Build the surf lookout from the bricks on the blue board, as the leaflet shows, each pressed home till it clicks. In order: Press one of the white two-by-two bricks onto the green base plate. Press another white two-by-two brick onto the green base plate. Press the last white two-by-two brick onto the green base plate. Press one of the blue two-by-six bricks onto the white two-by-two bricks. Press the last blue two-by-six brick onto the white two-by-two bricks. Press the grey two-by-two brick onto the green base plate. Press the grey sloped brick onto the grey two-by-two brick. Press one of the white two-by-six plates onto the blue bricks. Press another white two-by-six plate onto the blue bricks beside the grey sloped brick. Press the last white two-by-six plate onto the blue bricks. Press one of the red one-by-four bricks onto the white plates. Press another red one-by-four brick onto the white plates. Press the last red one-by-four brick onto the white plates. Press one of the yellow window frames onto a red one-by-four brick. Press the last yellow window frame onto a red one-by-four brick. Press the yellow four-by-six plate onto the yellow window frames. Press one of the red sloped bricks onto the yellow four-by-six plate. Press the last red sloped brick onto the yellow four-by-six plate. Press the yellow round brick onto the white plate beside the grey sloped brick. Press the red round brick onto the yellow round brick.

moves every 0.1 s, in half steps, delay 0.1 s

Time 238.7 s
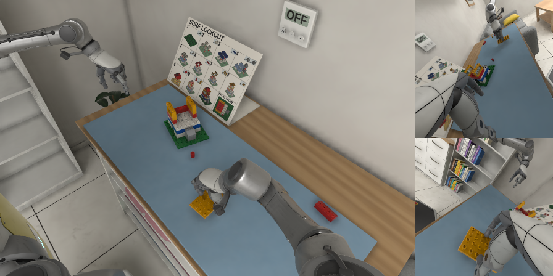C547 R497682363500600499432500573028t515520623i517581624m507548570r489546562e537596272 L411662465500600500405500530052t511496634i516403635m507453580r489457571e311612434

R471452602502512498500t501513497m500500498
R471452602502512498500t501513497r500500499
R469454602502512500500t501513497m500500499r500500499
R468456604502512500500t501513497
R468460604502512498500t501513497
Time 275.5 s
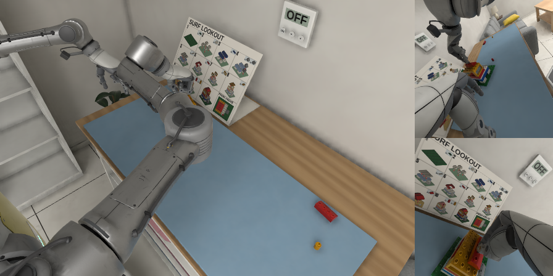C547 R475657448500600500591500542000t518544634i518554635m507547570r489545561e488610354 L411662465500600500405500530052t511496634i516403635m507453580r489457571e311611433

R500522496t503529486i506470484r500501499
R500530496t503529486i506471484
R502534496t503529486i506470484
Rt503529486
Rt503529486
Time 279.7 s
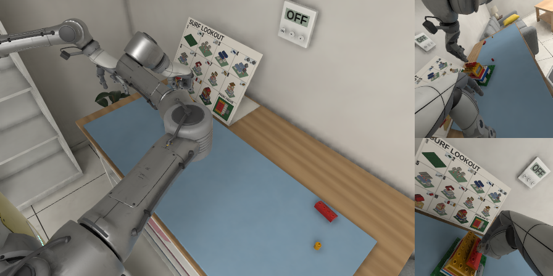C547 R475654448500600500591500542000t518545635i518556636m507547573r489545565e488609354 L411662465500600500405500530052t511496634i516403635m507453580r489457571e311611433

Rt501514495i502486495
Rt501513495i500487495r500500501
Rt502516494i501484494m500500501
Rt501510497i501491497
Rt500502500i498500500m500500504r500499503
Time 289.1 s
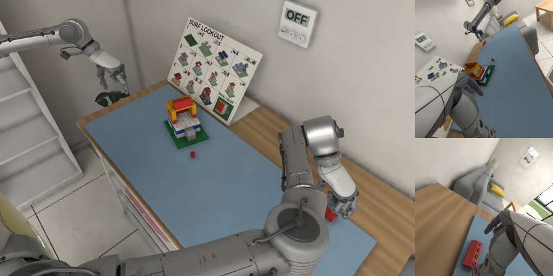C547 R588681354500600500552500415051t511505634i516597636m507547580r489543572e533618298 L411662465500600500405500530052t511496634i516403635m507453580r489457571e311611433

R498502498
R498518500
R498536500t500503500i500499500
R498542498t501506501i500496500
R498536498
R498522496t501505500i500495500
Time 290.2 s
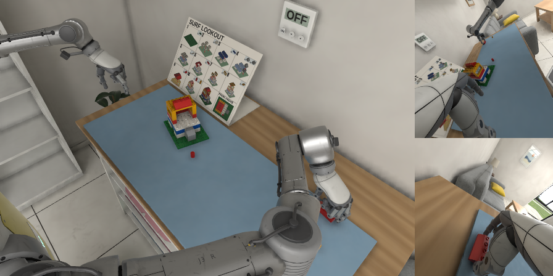C547 R588690355500600500552500415040t512512634i516589636m507547580r489543571e531624299 L411662465500600500405500530052t511496634i516403635m507453580r489457571e311611433

Rt502532494i503470494r500500497
R498496498t502531494m500500497r500500497
R498476498t502532493i502469493m500500497r500500497
R496456502500498500500t503532493m500500497r500500497
R479448515500492500500t502532493m500500497r500501497
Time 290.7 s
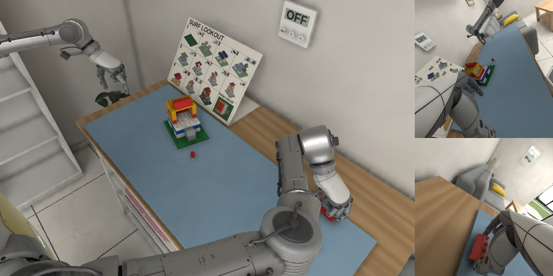C547 R588687355500600500552500415037t513514634i516588635m507547574r489543566e532621298 L411662465500600500405500530052t511496634i516403635m507453580r489457571e311611433

R458452531500486502500t502532493m500500497r500501497
R436456550500480502500t502532493m500500497r500501497e499476516
R423458565500474500500t502532493m500500497e496462526
R415462570500470500500t502532493m500501497r500501498e492450531
R413462572500470502500t502532493e487446541 Le506496502
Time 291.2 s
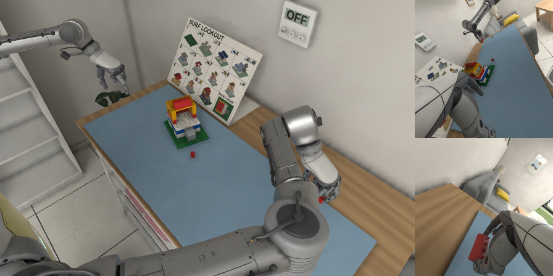C547 R574676367501600500566499425037t513515634i516588635m507547570r489545562e532613301 L411663465500600500405500530052t511496634i516403635m507453580r489457571e311612433

R413464570500470502500t502532493r500502499e483444547 Le506498504
R413466570500470502500t502532493m500501499e478456551
R415462570500470502500t502532493e476466550
R413466570500470502500t502532493e472464552
R413466570502470502500t502532493e468460558
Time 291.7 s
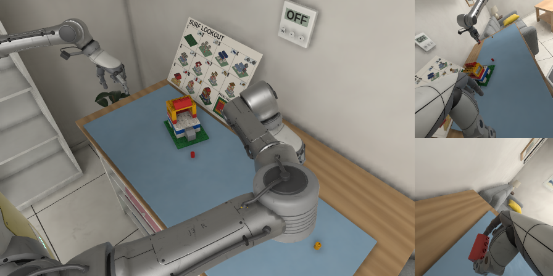C547 R552667386500600499584499445038t513515634i516588635m507549568r489547560e527600313 L411662465500600500405500530052t511496634i516403635m507453580r489457571e311611433

R413468570502472500500t502532493
R413468570500470500500t502532493
R415472570500470502500t502532493
R413472572502470502500t502532493
R413474572502470500500t502532493e454488559
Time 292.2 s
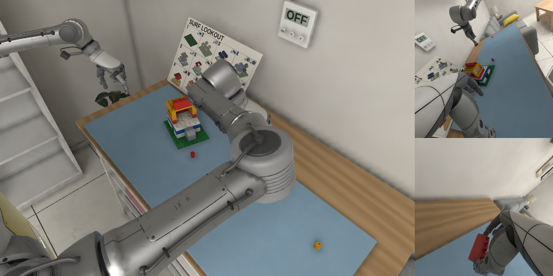C547 R529659405500600500595500469038t513515634i516588635m507549567r489547560e518596326 L411662465500600500405500530052t511496634i516403635m507453580r489457571e311611433

R413474572500470500500t502532493e447486560
R413474570500470500500t502532493e446490558
R413474570502470500500t502532493e446494554
R413474572502468500500t502532493e442496554
R413476570502468500500t501532493e438496554
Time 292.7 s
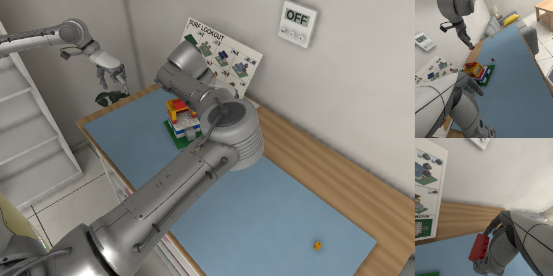C547 R506653425500600499600500496038t513515634i516588635m507549567r489547560e504592341 L411662465500600500405500530052t511496634i516403635m507453580r489457571e311611433

R411478570502470500500t501532493e432498553
R411478572502470500500t501532493e426498553
R411480572502470500500t501532493
R415490570502470500500t501532493
R419500566502470500500t501532493
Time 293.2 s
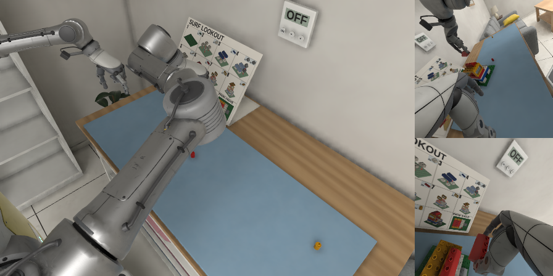C547 R483648444500600499597500523038t513514634i516588635m507549567r489547560e486592354 L411662465500600500405500530052t511496634i516403635m507453580r489457571e311612434

R436524552502476500500t501532493
R460544531504486500500t501532493
R483552513504494500500t501532493e479534513
R496544502t501532493e490524505
R500526496t501532493
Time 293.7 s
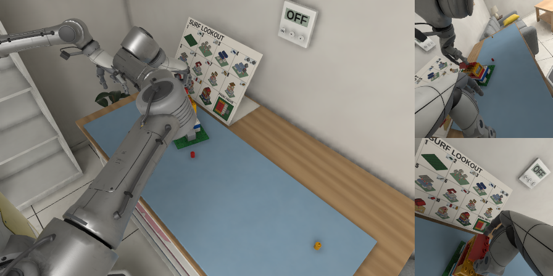C547 R471657454500600499593500538038t513514634i516588635m507549567r489547560e477598359 L411662465500600500405500530052t511496634i516403635m507453580r489457571e311611434

Rt501532493
Rt501532493i504468493
Rt501532493
Rt500532493
Rt500532493
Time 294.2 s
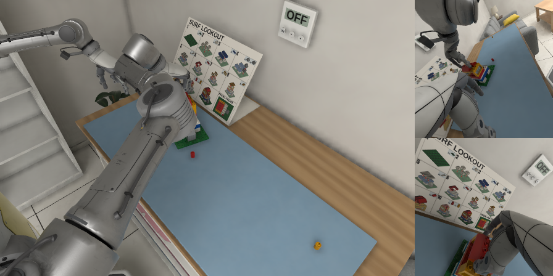C547 R471659454500600500593500537038t513515634i517588636m507549567r489547560e477599359 L411662465500600500405500530052t511496634i516403635m507453580r489457571e311612434

R502496494t500532493
Rt500532493
Rt500532493
R500498496t501532493
Rt501532493
Rt501532493
R500500494498500500500t501532493
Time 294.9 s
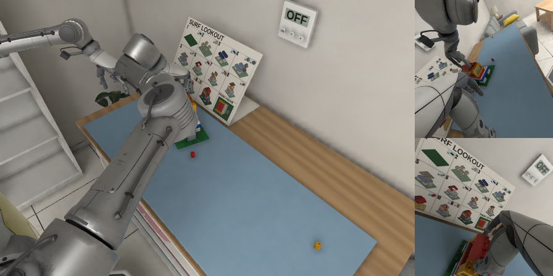C547 R472659454500600500593500537038t513515634i517588636m507549567r489547560e477599359 L411662465500600500405500530052t511496634i516403635m507453580r489457571e311612434

R501504490492500495500t501532493
R501506490492500495500t501532493
R501506492t501532493
R500504494t501532493
R498500496t501532493
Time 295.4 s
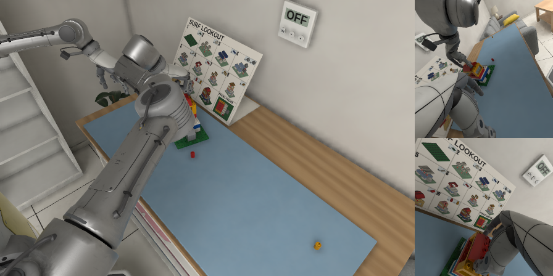C547 R472660453502600496593499537038t513515634i517588636m507549567r489547560e476600359 L411662465500600500405500530052t511496634i516403635m507453580r489457571e311612434

R498500496t501532493
R500500494t501531493
Rt501531493
R504500496t501532493
Rt501532493
R502498498t502532493i502469493
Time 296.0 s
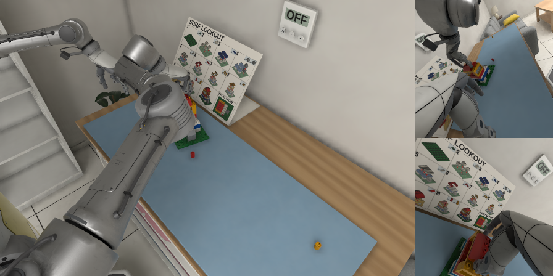C547 R472661453502600496593499537038t513514634i517587635m507549567r489547560e476600359 L411662465500600500405500530052t511496634i516403635m507453580r489457571e311612434

R500504498t502532493
R498512498t502532493
R498520496t502532493
R498528498t502532493
R498532498t502532493
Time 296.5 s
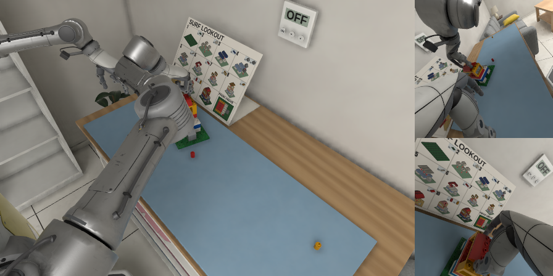C547 R472661453503600497593499537038t513514634i517587635m507549567r489547560e475601359 L411662464500600500405500530052t511496634i516403635m507453580r489457571e311612434

Rt502532494
R498524498t502532494
Rt502532494
Rt502532494
R498516498t501516498i501484498
R500504496t500501500i500500501
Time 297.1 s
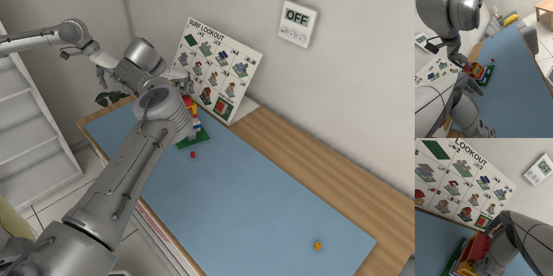C547 R472662453502600496593499538038t513514634i516588635m507549567r489547560e475602360 L411662464500600500405500530052t511496634i516403635m507453580r489457571e312612434

R500498496t500499500i500501500
Rt500499500
R500498494i500501500
Rt500499500
Rt499496500i500505500m500500501r500499501
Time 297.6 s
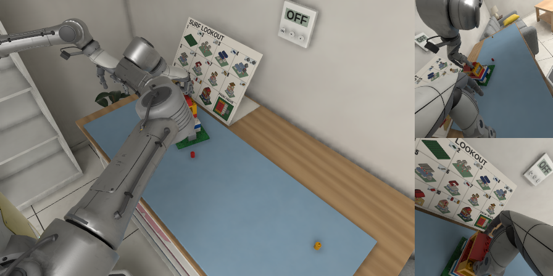C547 R472662453502600496593499538042t512512634i516590635m507549567r489547560e476601359 L411662465500600500405500530052t511496634i516403635m507453580r489457571e311612434

Rt499492500i501509500m500499506r500498505
Ri500508500m500498508r500499506
Rt499496500i500503500m500498508r500499506
Rt500499500m500500506r500499505
Ri500499500m500500504r500498504
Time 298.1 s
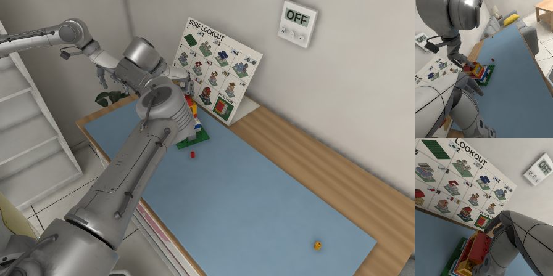C547 R472662453502600496593499537052t511504634i516598635m507547577r489545568e476601359 L411662465500600500405500530052t511496634i516403635m507453580r489457571e311612434

R500496496m500500503r500499503
R500492496
Rt501504500i500496500r500500501
R498494496t501506500i500495500
Ri500495500
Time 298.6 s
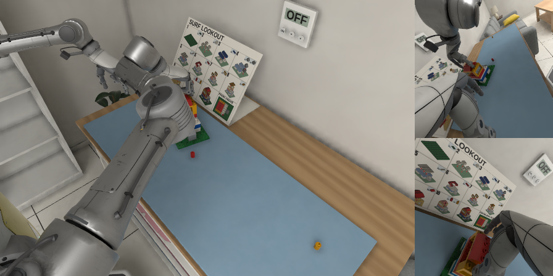C547 R472661453502600496593499537047t512508634i516595635m507547580r489543571e476601359 L411662465500600500405500530052t511496634i516403635m507453580r489457571e311612434

Rt501505500i500495500
Rt501505500i500495500
Ri500495500
Rt501504500i500499500
R500498496t500505500i500493500
Rt501517498i502481498m500500497r500500497
Rt502529495i503470495
Rt502531494i503469494m500500496r500500497
